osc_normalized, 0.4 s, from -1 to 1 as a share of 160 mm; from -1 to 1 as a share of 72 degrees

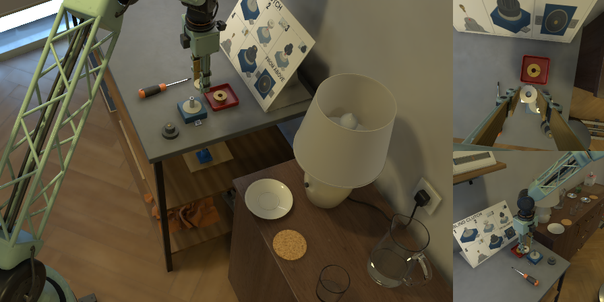R 695 603 102, 2 2 -100, 0 -100 -2, 46. Camera 251 -539 1266, 27 56 -78, 92 -39 4

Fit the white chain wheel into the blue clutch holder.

[-0.252, -0.212, 0.010, 0.000, 0.000, 0.000, 0.54]
